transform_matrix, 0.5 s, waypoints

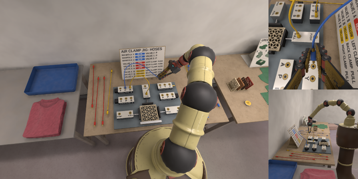R 622 -243 180, 6 67 -74, 100 -9 -1, 15. Base. Camera 44 167 1103, 49 -14 -86, -29 -96 0
matrix: 0.074 0.995 0.059 0.622 0.740 -0.095 0.665 -0.243 0.668 -0.006 -0.744 0.180; gripper: 0.015
base: 0.000 0.000 0.000

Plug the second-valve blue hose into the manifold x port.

matrix: 0.068 0.995 0.071 0.619 0.673 -0.099 0.733 -0.238 0.736 -0.002 -0.677 0.117; gripper: 0.000
